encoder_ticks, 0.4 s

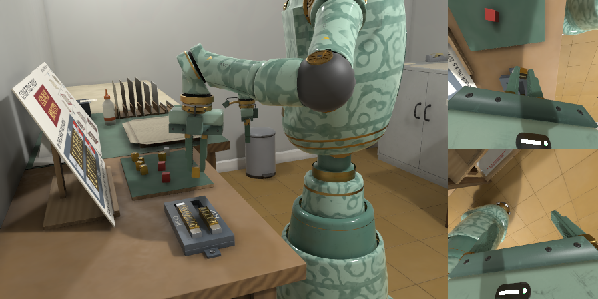R joints -28 53 6 112 74 -88 41, 250 -442 745, 0 1 -100, -1 -100 -1, 110. L joints 29 65 -35 126 99 -114 -6, 373 331 897, 8 3 -100, -100 1 -8, 16. Torso joints 339. Base. Camera 271 1151 1181, 5 -95 -29, -100 -3 -5
1732,2651,2119,3327,2895,1042,2512,110,2379,2787,1648,3479,3169,748,1979,16,339,0,0,2048

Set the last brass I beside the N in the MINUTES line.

1732,2651,2118,3327,2895,1041,2513,110,2136,3044,1762,3451,3039,1152,1946,0,338,0,0,2048
